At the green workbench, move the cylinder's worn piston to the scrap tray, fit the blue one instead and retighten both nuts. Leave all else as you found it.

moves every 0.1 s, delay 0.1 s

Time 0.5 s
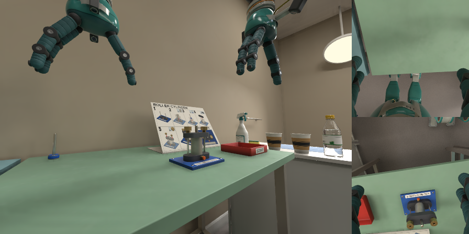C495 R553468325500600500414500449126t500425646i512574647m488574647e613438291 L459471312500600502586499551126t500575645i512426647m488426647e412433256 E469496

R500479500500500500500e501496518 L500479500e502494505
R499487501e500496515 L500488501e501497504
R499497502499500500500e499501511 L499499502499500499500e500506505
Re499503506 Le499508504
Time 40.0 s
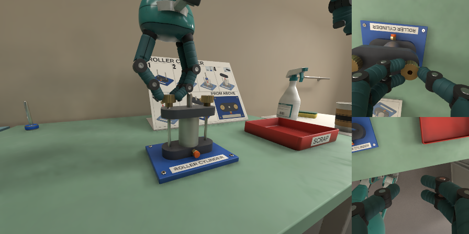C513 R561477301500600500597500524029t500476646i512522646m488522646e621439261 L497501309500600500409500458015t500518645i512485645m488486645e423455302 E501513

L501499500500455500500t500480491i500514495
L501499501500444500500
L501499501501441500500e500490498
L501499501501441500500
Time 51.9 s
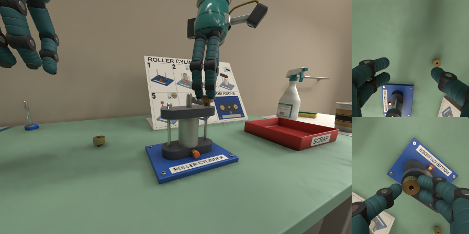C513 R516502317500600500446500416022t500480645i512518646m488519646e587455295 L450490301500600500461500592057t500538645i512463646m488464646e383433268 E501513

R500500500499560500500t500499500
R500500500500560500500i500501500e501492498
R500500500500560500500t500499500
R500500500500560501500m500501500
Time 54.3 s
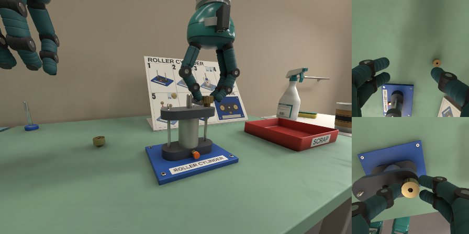C513 R516504317500600500597500523020t500480646i512517646m488519646e586441291 L450490301500600500461500592057t500538645i512463646m488464646e383433268 E501513

Rt500505498i500498499m500498499
Rt500512496i500493498m500494498
R500500500500496500500t500511496i500495498m500495498
R500500500500476500500t500511496i500494498m500495498
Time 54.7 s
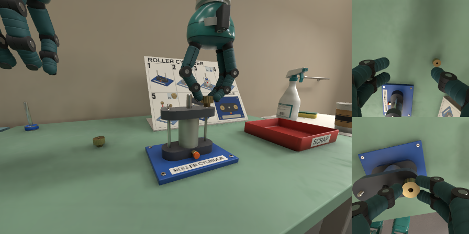C513 R516504317500600500597500526016t500482645i512515646m488516646e586441291 L450490301500600500461500592057t500538645i512463646m488464646e383433268 E501513

R501500500500454500500t500512495i500493497m500493497
R501500500501443500500t500514495i500491497m500491497
R501500500501442500500t500515494i500491497m500491497e502508502
R501500501500442499500t500517493i500490496m500489496
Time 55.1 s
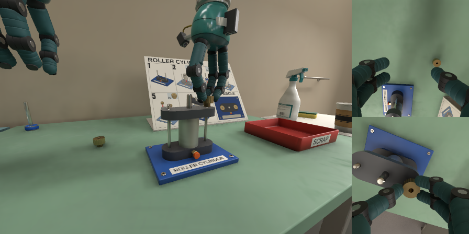C513 R516504317500600500552500585015t500482645i512514646m488515645e587444292 L450490301500600500461500592057t500538645i512463646m488464646e383433268 E501513

R501500501500442499500t500519491i500488495m500488495e500506502
R501500501501441500500t500520491m500487495
R501500501501441500500
R501500502500442500500
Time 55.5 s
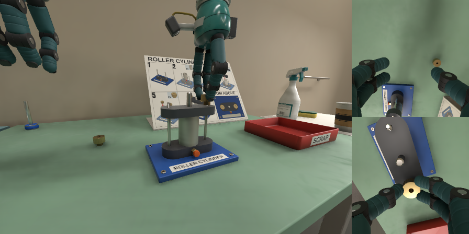C513 R516503317500600500467500595014t500483645i512514645m488515645e587447293 L450489301500600500461500592057t500538645i512463646m488464646e383433268 E501513

R501500502500442499500e501505501
R501500502501442500500
R500500502501442500500
R500500502501442500500
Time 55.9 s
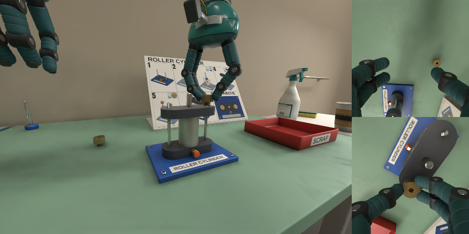C513 R516503317499600500411500546014t500483645i512514645m488515645e587450294 L450489301500600500461500592057t500538645i512463646m488464646e383433268 E501513

R500499502501441499500e498506502
R500500502500441499500
R499500502500442500500e499503501
R499500502501442500500
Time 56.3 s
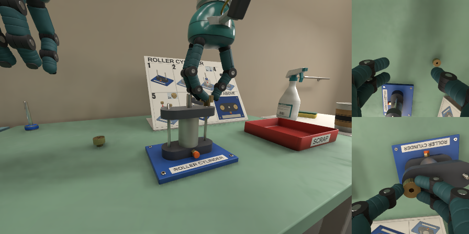C513 R516503317500600499412500452014t500483645i512514646m488515645e587454295 L450490301500600500461500592057t500538645i512463646m488464646e383433268 E501513

R499499501501442500500
R499500501500441500500
R499500501500441500500e497505502
R499499500501442500500
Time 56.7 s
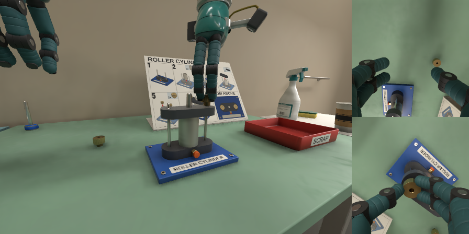C513 R516503317500600499481499402014t500484645i512514646m488516646e587456295 L450490301500600500461500592057t500538645i512463646m488464646e383433268 E501513

R499500500501442500500
R499500500501441499500e499504501
R499499500501445499500
R500500499500466500500
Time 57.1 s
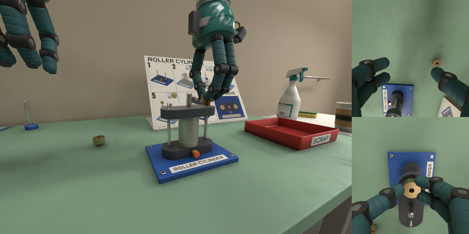C513 R516503317500600500561500421014t500484645i512514646m488516646e586458296 L450489301500600500461500592057t500538645i512463646m488464646e383433268 E501513

R500500499500488500500
R500500500500498500500
hold
hold
R500499499t500512495i500492497m500491497
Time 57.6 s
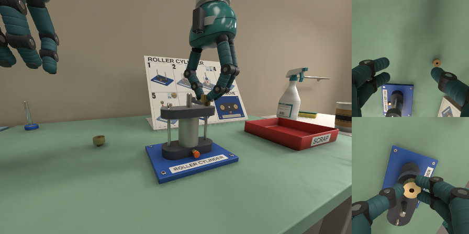C513 R516503317500600500569500428014t500483645i512514646m488516646e586459296 L450490301500600500461500592057t500538645i512463646m488464646e383433268 E501513

R500498499500503500500t500504498i500497499m500497499
R500497500500517500500t500499500i500501500m500501500
R500496500500533500500t500498500i500502500m500502500
R500496500500547501500t500498500i500503500m500503500e502491498
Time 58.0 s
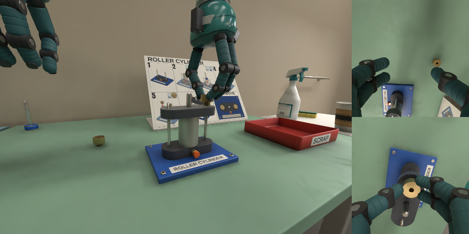C513 R516503317500600500556500417018t500482645i512515646m488517646e586459296 L450490301500600500461500592057t500538645i512463646m488464646e383433268 E501513

R500498500500555501500
R501499500500559500500m500501500
R500500500499560500500
R500500500499560500500t500499500i500502500e501492498
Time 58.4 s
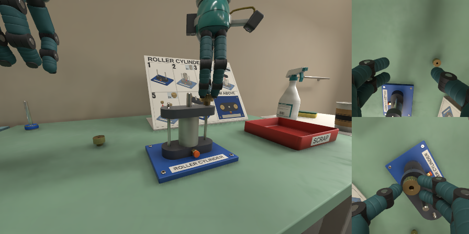C513 R516502317500600500466500406021t500480645i512518646m488519646e586455295 L450489301500600500461500592057t500538645i512463646m488464646e383433268 E501513

R500500500500560500500m500501500
R500499500500560501500t500499500i500502500
R500501500499560501500t500499500
R501500500499560500500e500491498
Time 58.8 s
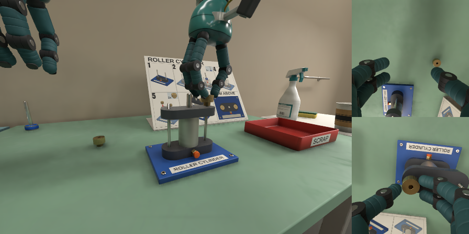C513 R516502317500600500405500468024t500479645i512520646m488520646e587453295 L450490301500600500461500592057t500538645i512463646m488464646e383433268 E501513

R500500500500560500500i500501501m500501501
R500499500500560501500
R500500500500560501500e500492498
R500500500500560500500
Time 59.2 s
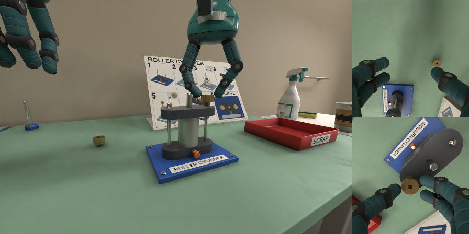C513 R516502317500600500410500544025t500478645i512521647m488521647e587450294 L450490301500600500461500592057t500538645i512463646m488464646e383433268 E501513

R500500499499560500500
R500500499499560501500e501491497
R500500500500560501500
R500500500500560500500
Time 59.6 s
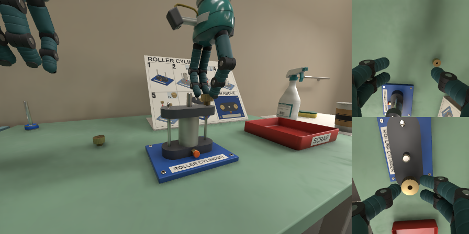C513 R516502317500600500489500599025t500478645i512521647m488521647e587445293 L450489301500600500461500592057t500538645i512463646m488464646e383433268 E501513

R500500500499560500500
R499500500500560501500e499491498
R499500500500560501500
R500502500500560500500e499489496
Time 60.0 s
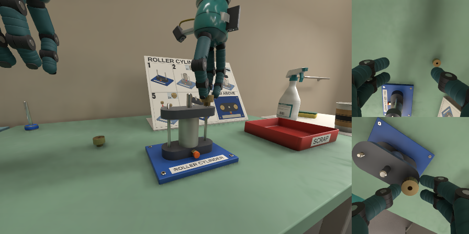C513 R516502317500600500571500570025t500478645i512521647m488521647e586442291 L450490301500600500461500592057t500538645i512463646m488464646e383433268 E501513

R501505500499556500500
R500503500500535500500
R500501501500513500500
hold
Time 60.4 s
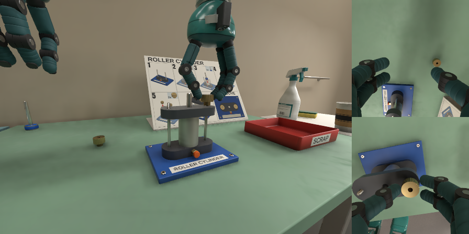C513 R516503317500600500597500524025t500478645i512521647m488521647e586440291 L450489301500600500461500592057t500538645i512463646m488464646e383433268 E501513

hold
Rt500503501i500495500m500495500
Rt500504501i500494500m500494500
Rt500502500m500494500
Rt500504498i500497499m500497499
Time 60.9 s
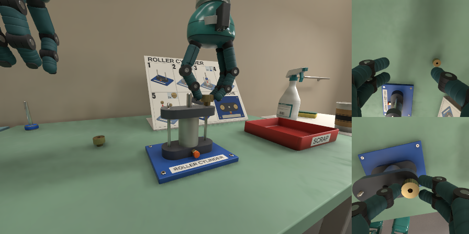C513 R516503317500600500597500524020t500480646i512517647m488517647e586440291 L450490301500600500461500592057t500538645i512463646m488464646e383433268 E501513

Rt500511495i500494497m500493497
R500500500t500517493i500490495m500489495
R500500500500496500500t500517493i500490496m500489495
R500499499500476500500t500517493i500490496m500488495
R501499499501454500500t500519492i500488496m500485494e502505501
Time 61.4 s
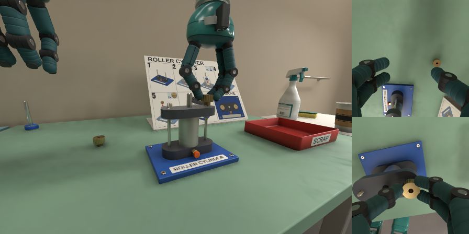C513 R516503317500600500595500530015t500482645i512513645m488516646e586441291 L450490301500600500461500592057t500538645i512463646m488464646e383433268 E501513

R501499499501443500500t500520491i500488495
R501499500500441500500m500484494
R501499500500441499500e501508502
R501499500501442499500
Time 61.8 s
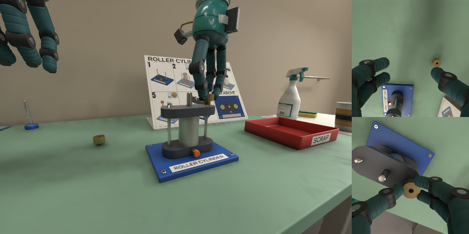C513 R516503317500600500552500586014t500483645i512513645m488515646e587443292 L450489301500600500461500592057t500538645i512463646m488464646e383433268 E501513

R502499500501442500500
R502499501500441500500e502506501
R501499501500442499500
R501499501501442499500
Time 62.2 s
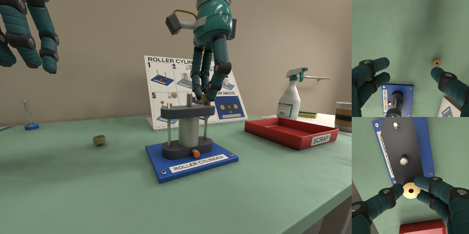C513 R516503317499600500467500594014t500483645i512513645m488515646e587447293 L450489301500600500461500592057t500538645i512463646m488464646e383433268 E501513

R501499502501442500500
R501499502500442500500e501505501
R501499502500442500500
R500499502501441500500
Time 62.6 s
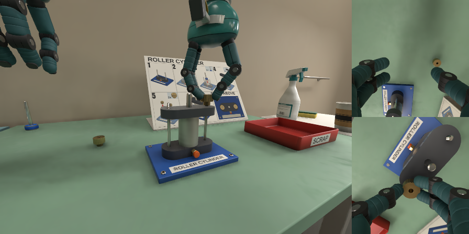C513 R516503317500600500407500536014t500483645i512513645m488515646e587450294 L450489301500600500461500592057t500538645i512463646m488464646e383433268 E501513

R500499502501441500500
R500499502501442500500e500505501
R499499502501442500500
R499499502501442500500
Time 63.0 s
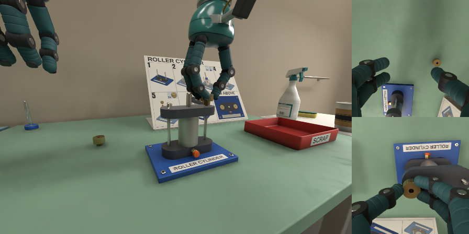C513 R516503317500600500418499443014t500483645i512513645m488516646e587454295 L450489301500600500461500592057t500538645i512463646m488464646e383433268 E501513

R499499501501442500500e497505502
R498499501501441499500
R498499500501441499500
R499499500500442500500e499504501
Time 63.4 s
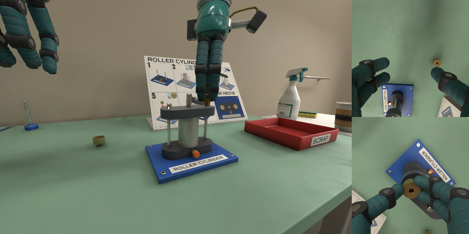C513 R516503317500600500492500400014t500483645i512513645m488516646e586457295 L450490301500600500461500592057t500538645i512463646m488464646e383433268 E501513

R499499500500441500500
R499499500501445500500
R499499499501466500500
R500499499500488500500
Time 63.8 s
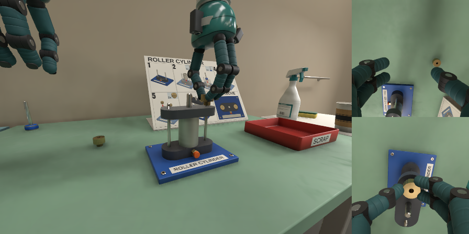C513 R516503317500600500566500425014t500483645i512513645m488516646e586459296 L450490301500600500461500592057t500538645i512463646m488464646e383433268 E501513

hold
R500499499500500500500
Rt500514495i500491497m500487495
Rt500505498i500497499m500496498
R500498499500503500500t500499500i500501500m500501500
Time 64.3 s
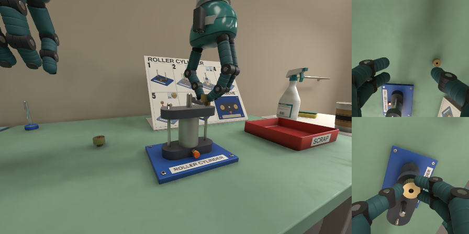C513 R516503317500600500569500428015t500482645i512513645m488516646e586459296 L450490301500600500461500592057t500538645i512463646m488464646e383433268 E501513

R500497500500517500500t500498500i500502500m500502500e501494499
R499496500500533500500t500498500i500503500m500503500
R500497500500547500500
R500498500500555501500
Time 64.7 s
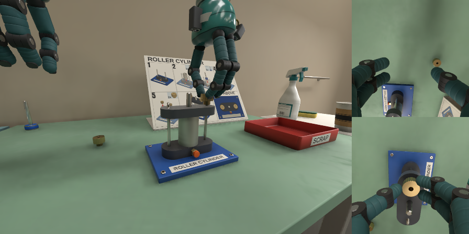C513 R516502317500600500541500409020t500480645i512516646m488518646e586457296 L450489301500600500461500592057t500538645i512463646m488464646e383433268 E501513

R500499500500559501500t500501500e502493498
R500500500499560500500
R500500500499560500500e501492498
R500500500500560501500
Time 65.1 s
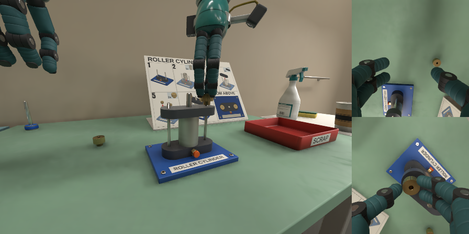C513 R516501317500600500446500416020t500480645i512517646m488519646e586454295 L450489301500600500461500592057t500538645i512463646m488464646e383433268 E501513

R501500500500560501500
R501500500499560500500e501492498
R500500500499560500500
R500500500500560501500
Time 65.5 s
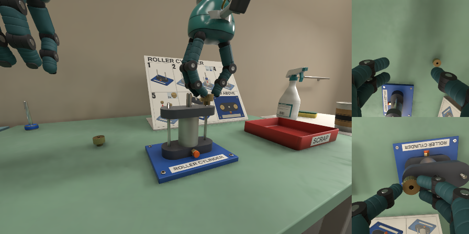C513 R516501317500600500401500489020t500480645i512517646m488519646e587450294 L450489301500600500461500592057t500538645i512463646m488464646e383433268 E501513

R500500500500560501500e502492497
R500500500499560500500
R500500500499560500500
R499501499499560501500t500499500i500502500m500501500e499491498
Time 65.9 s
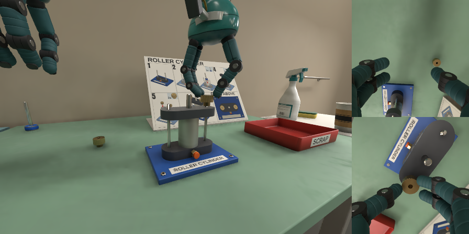C513 R516502317500600500430500571021t500480645i512517646m488519646e587448293 L450490301500600500461500592057t500538645i512463646m488464646e383433268 E501513

R499499500500560501500
R500499500500560500500
R500499500500560500500t500500499
R500501500500560501500e499491497
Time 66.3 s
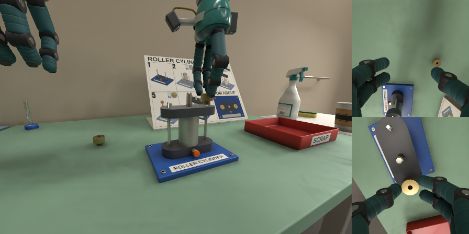C513 R516501317500600500512500599023t500479645i512519646m488520647e586444292 L450489301500600500461500592057t500538645i512463646m488464646e383433268 E501513

R500500500500560501500t500499500i500501501
R500500500499560501500
R500504500499560500500i500502501m500501500e497490497
R500504501500556500500i500501500
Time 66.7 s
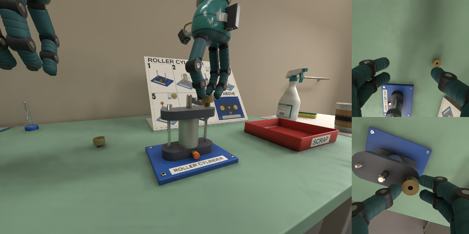C513 R516502317500600500585500553024t500479645i512520647m488520647e586440291 L450490301500600500461500592057t500538645i512463646m488464646e383433268 E501513

R500503500500535500500i500501500
R500500500500513501500
hold
R500500500
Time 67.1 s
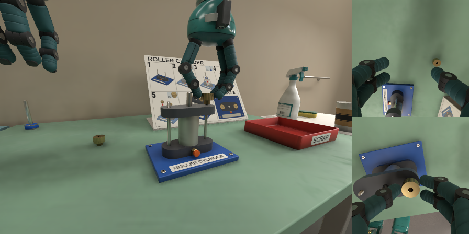C513 R516502317499600500597501523025t500478645i512521647m488521647e586438291 L450489301500600500461500592057t500538645i512463646m488464646e383433268 E501513

hold
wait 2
R499500500
hold
hold
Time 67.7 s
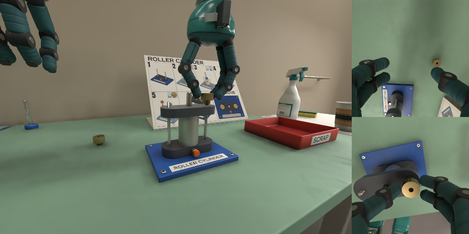C513 R516502317499600500597501524025t500478645i512521647m488521647e586438291 L450489301500600500461500592057t500538645i512463646m488464646e383433268 E501513

hold
Rt500504500i500495500m500495500
hold
Rt500504500i500495500m500495500
Rt500502499i500498499m500498499
Rt500510496i500493497m500492497
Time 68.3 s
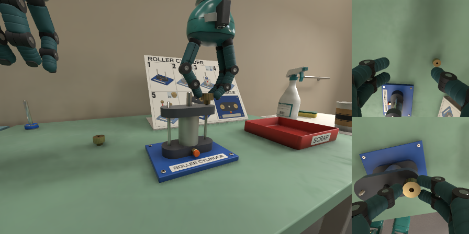C513 R516502317499600500597501524018t500481645i512516646m488517647e586438291 L450489301500600500461500592057t500538645i512463646m488464646e383433268 E501513

Rt500518492i500487494m500486494
R500500500500487499500t500520491i500486494m500485494
R501500499500464499500i500486495m500485494
R501499499500447499500
R501499500500442500500e502507502
